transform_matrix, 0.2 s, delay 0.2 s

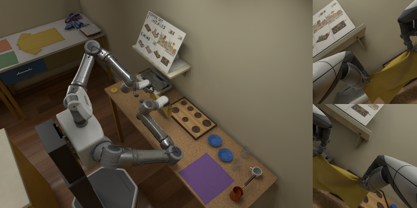R 638 -28 168, 47 7 -88, 88 0 47, 0, tips 17 42 134, 18 58 135, 7 48 67, -11 46 61. L 643 147 167, 47 -9 -88, -88 3 -47, 0, tips 17 -41 133, 19 -57 134, 7 -48 68, -12 -47 60. Base. Camera -70 -856 1360, 40 54 -74, 79 -61 -1
right matrix: -0.031 0.882 0.471 0.638 0.998 -0.003 0.070 -0.028 0.063 0.472 -0.879 0.168; gripper: 0.000; thumb: 0.017 0.042 0.134; index: 0.018 0.058 0.135; middle: 0.007 0.048 0.067; ring: -0.011 0.046 0.061
left matrix: -0.070 -0.882 0.467 0.643 -0.996 0.033 -0.088 0.147 0.062 -0.471 -0.880 0.167; gripper: 0.000; thumb: 0.017 -0.041 0.133; index: 0.019 -0.057 0.134; middle: 0.007 -0.048 0.068; ring: -0.012 -0.047 0.060
base: 0.000 0.000 0.000

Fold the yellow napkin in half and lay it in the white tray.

right matrix: -0.030 0.882 0.471 0.638 0.998 -0.002 0.068 -0.027 0.061 0.472 -0.880 0.168; thumb: 0.018 0.054 0.129; index: 0.020 0.045 0.130; ring: -0.011 0.046 0.060
left matrix: -0.071 -0.882 0.467 0.643 -0.995 0.032 -0.090 0.148 0.064 -0.471 -0.880 0.167; thumb: 0.018 -0.053 0.129; index: 0.020 -0.047 0.130
base: 0.001 0.112 -0.002
